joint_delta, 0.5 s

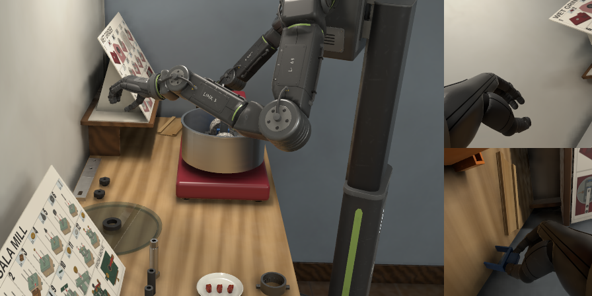R joints 49 37 -106 45 -32 -17 89, 581 -394 48, 31 -50 -81, 85 52 0, 7, tips 13 24 104, 13 52 105, 6 37 61, -9 34 54, -18 33 49. L joints -14 39 0 121 3 -34 36, 501 310 303, 57 0 -82, -82 0 -57, 22, tips 12 -22 104, 18 -57 106, 3 -57 106, -11 -58 102, -23 -59 92. Torso joints 923. Base. Camera -246 1483 795, 34 -85 -40, -92 -39 5

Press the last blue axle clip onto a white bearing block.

R588562412639624449423493t502514496i502487496m500500495r500500497l501500497 L499500500501500500500500i500500500m500500500l499500500 B500500500
